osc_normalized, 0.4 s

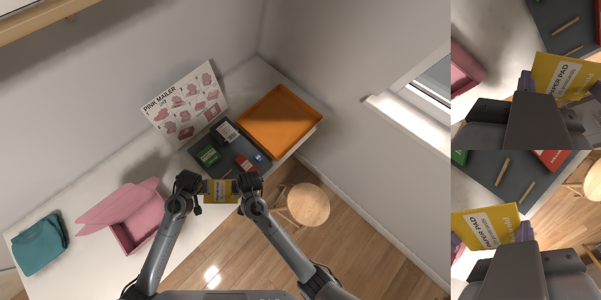R 325 -62 153, 0 7 -100, 0 -100 -7, 0. L 325 103 156, 0 -7 -100, 1 -100 7, 0. Base. Head 0 69. Camera 216 0 932, 36 0 -93, 0 -100 0

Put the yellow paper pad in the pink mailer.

[0.000, 0.000, 0.000, 0.000, 0.000, 0.000, 1.00, 0.000, 0.000, 0.000, 0.000, 0.000, 0.000, 0.99, -0.018, 0.052, 0.076, 0.000, 0.000]
